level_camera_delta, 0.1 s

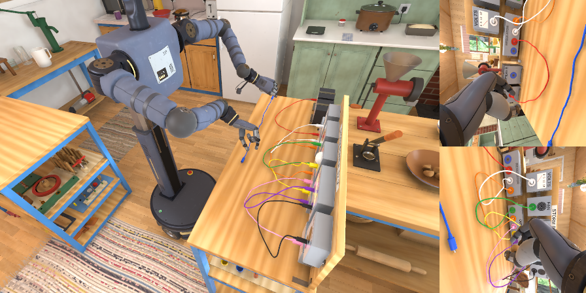R 92 700 694, 13 75 -64, 99 -8 11, 11, tips 15 28 124, 15 66 126, 7 43 74, -10 40 66, -21 39 60. L 251 700 1105, 55 75 38, -63 8 77, 12, tips 15 -28 124, 15 -66 125, 6 -43 74, -10 -40 66, -22 -39 59. Base. Camera 1691, -5 70 71, 100 7 0

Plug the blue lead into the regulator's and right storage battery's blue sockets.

R490505515503516501501t500500500i500500500m500500500r500500500l500500500 L511504550498484504499t500500500i500500500m500500500r500500499l500500500 B500500500
